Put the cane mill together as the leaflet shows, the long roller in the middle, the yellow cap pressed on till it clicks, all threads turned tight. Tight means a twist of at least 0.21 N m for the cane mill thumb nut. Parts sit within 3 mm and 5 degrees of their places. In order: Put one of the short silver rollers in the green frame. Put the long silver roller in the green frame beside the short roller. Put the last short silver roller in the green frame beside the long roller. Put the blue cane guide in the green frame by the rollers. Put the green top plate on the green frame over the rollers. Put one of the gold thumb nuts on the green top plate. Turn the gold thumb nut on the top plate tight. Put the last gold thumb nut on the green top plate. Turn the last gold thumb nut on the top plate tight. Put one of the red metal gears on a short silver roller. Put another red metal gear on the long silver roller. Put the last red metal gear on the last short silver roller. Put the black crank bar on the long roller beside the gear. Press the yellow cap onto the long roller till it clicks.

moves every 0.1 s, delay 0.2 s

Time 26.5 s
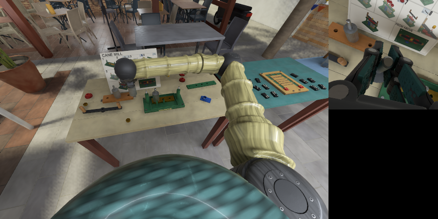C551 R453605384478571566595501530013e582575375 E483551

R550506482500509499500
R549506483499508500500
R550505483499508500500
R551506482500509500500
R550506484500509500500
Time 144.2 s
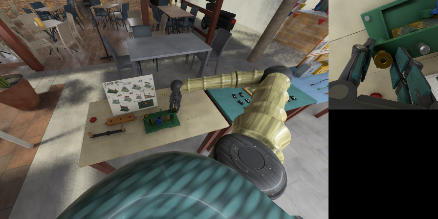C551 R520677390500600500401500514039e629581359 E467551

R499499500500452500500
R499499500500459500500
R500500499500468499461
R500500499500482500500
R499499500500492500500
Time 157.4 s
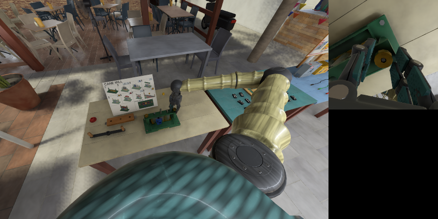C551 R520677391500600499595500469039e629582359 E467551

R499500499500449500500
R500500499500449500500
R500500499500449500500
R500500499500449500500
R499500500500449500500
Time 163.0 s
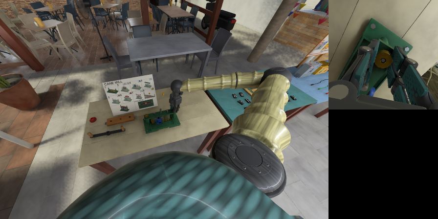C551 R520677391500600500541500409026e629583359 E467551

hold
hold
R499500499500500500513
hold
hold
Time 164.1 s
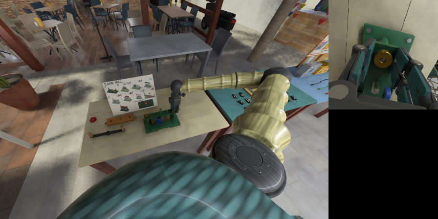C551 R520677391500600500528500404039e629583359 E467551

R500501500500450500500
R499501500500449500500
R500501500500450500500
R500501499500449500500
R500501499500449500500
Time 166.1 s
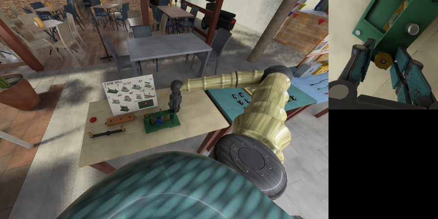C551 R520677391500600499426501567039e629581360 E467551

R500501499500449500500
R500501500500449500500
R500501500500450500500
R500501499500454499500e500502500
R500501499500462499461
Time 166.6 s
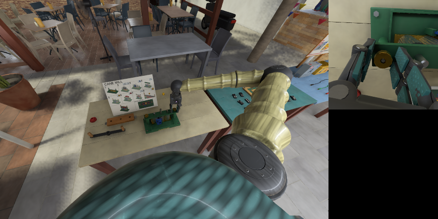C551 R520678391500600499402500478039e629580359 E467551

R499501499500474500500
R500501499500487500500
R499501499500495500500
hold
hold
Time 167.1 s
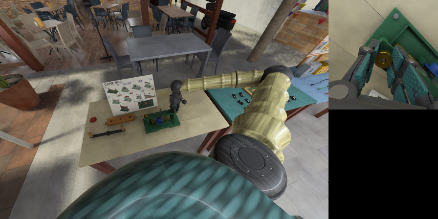C551 R520678391500600500425500433025e629581359 E467551

R499501499500508500500
R499501499500518500500
R499501499500533500500
R499501499500546500500
R499501499500551500500
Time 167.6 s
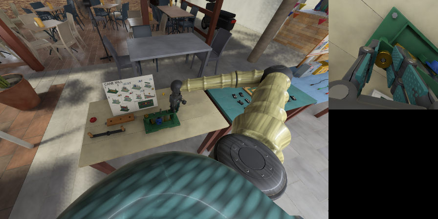C551 R520678391500600500415500447024e629581359 E467551

R500501499500552500500
R500501499500553500500e500505499
R500501499500553500500
R500501499500552500500
R499501499500552500500
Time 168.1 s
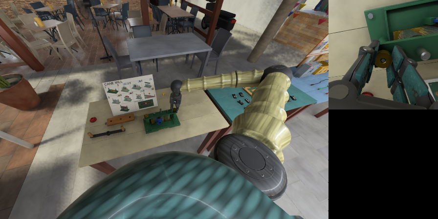C551 R520677391500600500407500537025e629581359 E467551

R499501499500552500500
R500501499500551500500
R500501499500538500500
R500501499500526500500
R500501499500519500500e500505499
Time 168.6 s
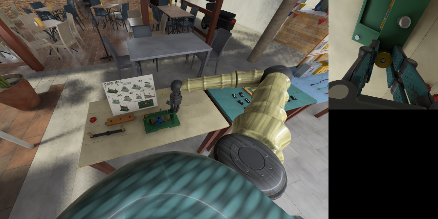C551 R520677391500600500473500596025e629581359 E467551

R500501499500518500500
R500501499500518500500
R500501499500521500500
R500501499500533500500
R500501499500545500500
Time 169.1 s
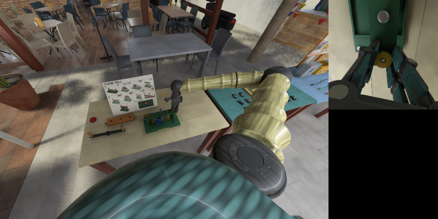C551 R520677391500600500508500600025e629582359 E467551

R500501499500551500500
R500501499500550500500
R500501499500538500500
R500501499500526500500
R499501499500520500500
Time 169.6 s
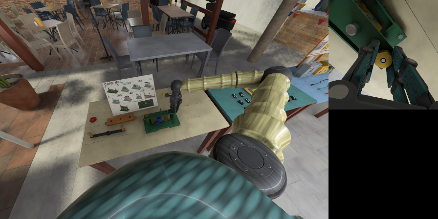C551 R520677391500600500577500564025e629582359 E467551

R499501499500518500500e501504499
R499501499500518500500
R500501499500519500500
R500501499500524500500
R500501499500528500500
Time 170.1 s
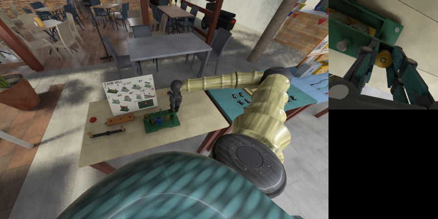C551 R520677391500600500594500533024e629583359 E467551

R499501499500526500500
R499501499500521500500
R499501499500518500500
R499501499500519500500
R500501499500519500500
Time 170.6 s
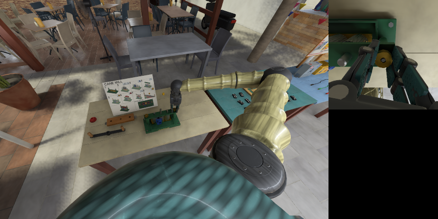C551 R520677391500600500600500492024e629583359 E467551

R500501499500518500500
R499501499500518500500
R499501499500519500500
R499501499500519500500
R499501499500518500500
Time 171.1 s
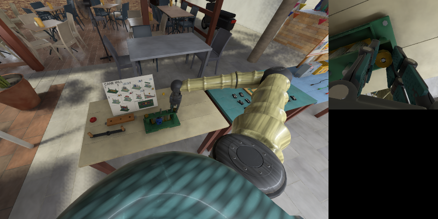C551 R520677391500600500592500460024e629582359 E467551

R499501499500513500500
R499501499500509500500e501504499
R499501499500507500500
R500501499500507500500
R499501499500507500500
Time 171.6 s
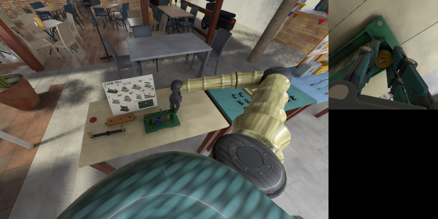C551 R520677391500600500580500440024e630583359 E467551

R499501499500507500500
R499501499500507500500
R499501499500507500500
R499501499500507500500
R499501499500507500500
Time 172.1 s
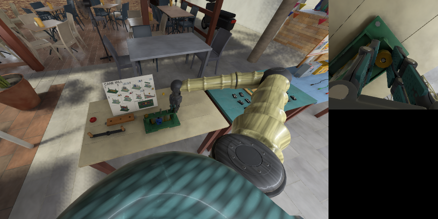C551 R520677391500600500573500432024e630583359 E467551

R499501499500507500500
R499501499500507500500
R499501499500507500500
R499500500500499500500
R499500500500496500500
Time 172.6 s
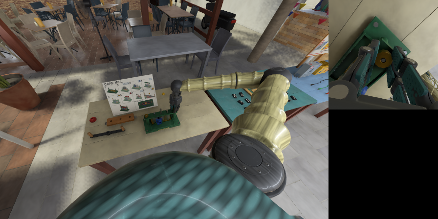C551 R520677391500600500566500425024e629583359 E467551

hold
hold
hold
R499500500500503500500
R499500500500506500500
R499500500500506500500
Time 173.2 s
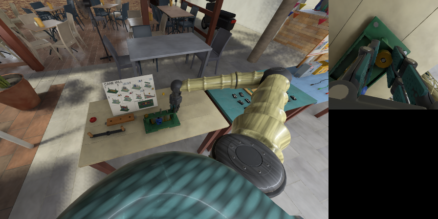C551 R520677391500600500567500426024e629583359 E467551

hold
hold
R499500500500500500500
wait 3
R499500500500500500519
hold
hold
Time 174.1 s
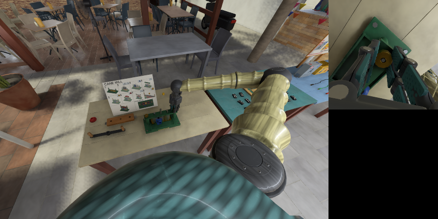C551 R520677391500600499564500423024e629583359 E467551

hold
R500498499
R500490499
R500478500
R501472507504497498500
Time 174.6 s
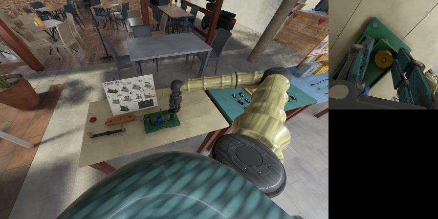C551 R520676391500600499564500423044e630583358 E467551

R501472517508491497500
R501485527509487496500
R501500537511486495500
R501510541512486494500
R501511542512486494500
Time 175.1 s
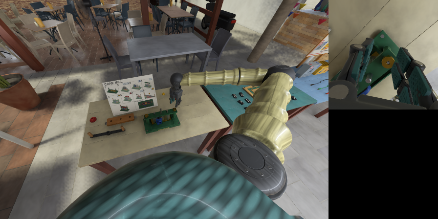C551 R521666402504599513576505435044e629580359 E467551

R501509541512485495500
R501509540512485495530e494505505
R502510540512486495500e493507505
R502512541512486495500
R504513539512485495500
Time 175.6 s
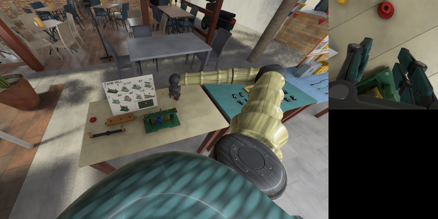C551 R522672425507593535591508459069e624582363 E467551

R508514536512485495500
R512517533513485495500
R516521531513485496500
R517522529512486496500
R515522526511487496500
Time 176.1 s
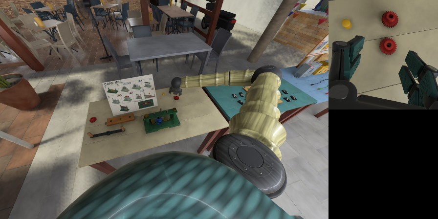C551 R527681444503583556599505487074e624584364 E467551

R510519520509489496500
R506514514506492497500
R502507508504495499500
R501503502
hold
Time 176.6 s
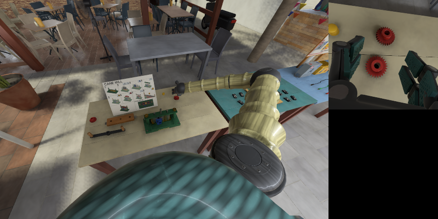C551 R532689455497575566600500505074e624587363 E467551

hold
hold
hold
R498508501500500500470
R496517502
R496521503e492510505
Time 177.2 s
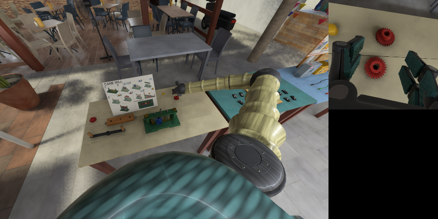C551 R531691455496574567600500505073e623587364 E467551

R497518502500499500500
R499515500
R500511500
R499506499
hold
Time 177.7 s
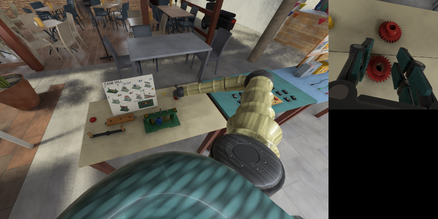C551 R531700456496575566600500506044e619591366 E467551

hold
R499499499500500500460
R499499499500500500460
R499500500500500500460
R500500500500500500472
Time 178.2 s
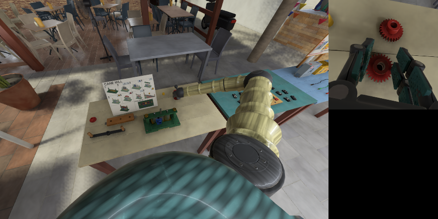C551 R530700456496575566600500506028e619591366 E467551

hold
hold
R499489498
R497477494
R492468483500499500500
R488465471500498500500
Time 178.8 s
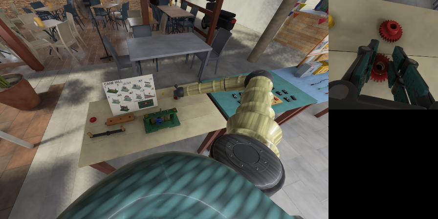C551 R530696454496575566600500506027e621590365 E467551

R484464464501497500500
R482466462500497500500
R481467462500496500500
R483467463500496500500
R483468462500497500500
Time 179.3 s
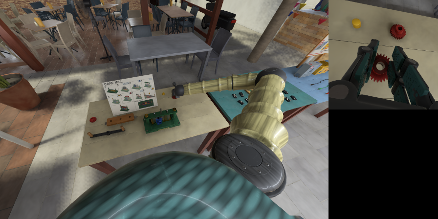C551 R522678437492574566599500512027e628584360 E467551

R482467462500497500500
R480466463500497500500
R478464464500497500500
R478464465500497500500e500498500
R477463467500497500500
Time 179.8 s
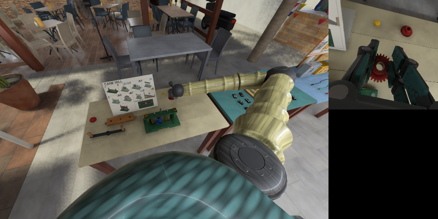C551 R513660417488574566598500518027e631580357 E467551

R476463470500496500500
R475462471500496499500
R474461473500497499500
R473460475500497500500
R471461476500497500500
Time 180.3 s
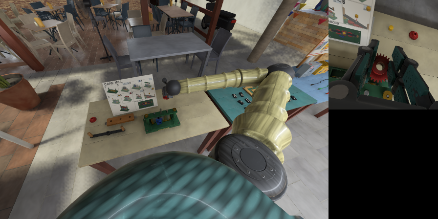C551 R500641401484574565597500524027e627578361 E467551

R470464475500496500500
R467476473500495500500e473495521
R467493472500494500500e470501522
R475520478500495500500e476509516
R485540486500495500500e485516509
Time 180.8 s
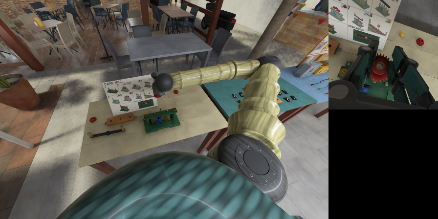C551 R484626387479575563595500532027e614575371 E467551

R493550491500496501500
R496551493500496501500
R497550494500496500500
R497545495
R498535497500498500500
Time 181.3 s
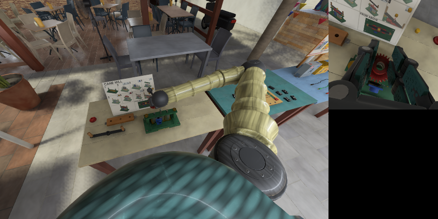C551 R479651382474574562592500539027e608584374 E467551

R499523498
R500511498
R500502499
hold
hold
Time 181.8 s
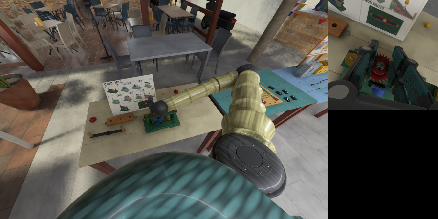C551 R479663381473574561591500541027e606588375 E467551

R501500500500502500500
R502500500500503500500
R501501500500503500500
R501501499500503500500e497506500
R501501499
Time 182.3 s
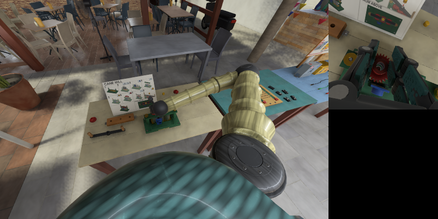C551 R479663381475574562593500538027e606589375 E467551

R500500499500501500500
hold
hold
hold
R500501499
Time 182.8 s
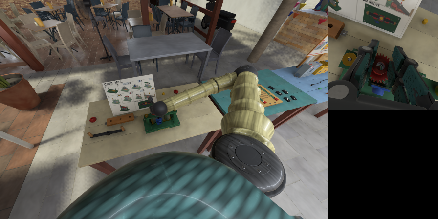C551 R480664381476574562593500536027e605590375 E467551

R500504499
R499505500
R499505500
R500505499
R500504499
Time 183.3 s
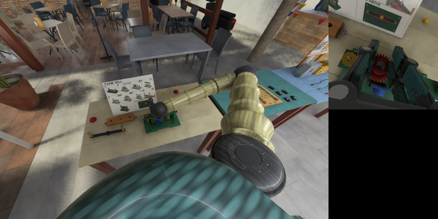C551 R480666381476574562593500536027e605591375 E467551

R500504499
R499504499
R499504499
R500504500
R500505500
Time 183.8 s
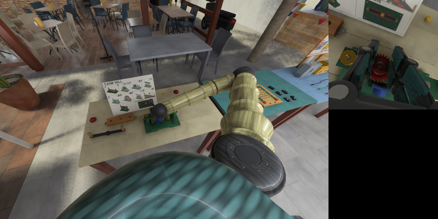C551 R479669381476574562593500536027e604592375 E467551

R500505499
R500505499
R500504499
R500503499
hold
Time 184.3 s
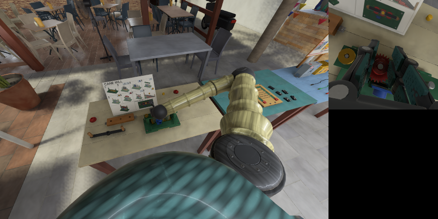C551 R479671381476574563593500535027e604593376 E467551

hold
R500501499
R500500500499500499515
R499499500
hold
hold
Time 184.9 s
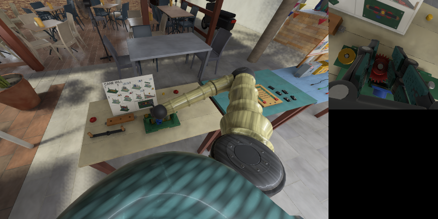C551 R479671381477575562594500535040e604593376 E467551

R501498499
R503489495
R505478491
R505463493500501500500
R505453498501502500500
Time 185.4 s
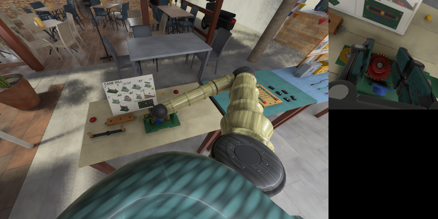C551 R481666379477575562593500536042e605591375 E467551

R504447504501503500500e511482496
R505449509500504500500
R511458522500505500500
R517473534500505500532
R520495541500504500500
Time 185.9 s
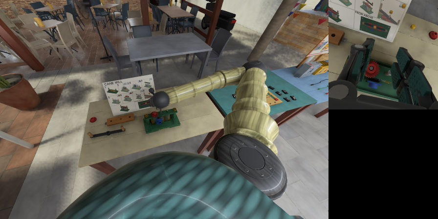C551 R485641383480574564595500530042e612581372 E467551

R522514544501504500500
R522524544501503500500
R522526543501503500500
R522526542500503500500
R522526542500503500500
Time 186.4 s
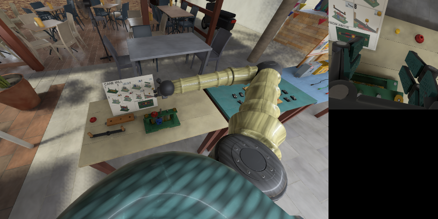C551 R496647406485574565597500523074e622580365 E467551

R522525542501503500500e506508494
R522526543501503500500
R522527543500503500500
R522526542501503500500
R522526542501504500500
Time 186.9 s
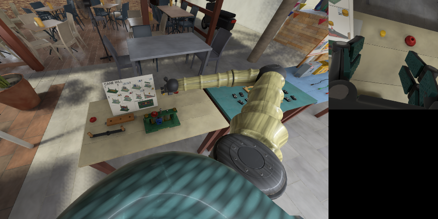C551 R509662432489574566599500517074e625582362 E467551

R521526542501504500500
R521526542500503500500
R522526542500503500500
R522526542501503500500
R521526542501503500500e489511507
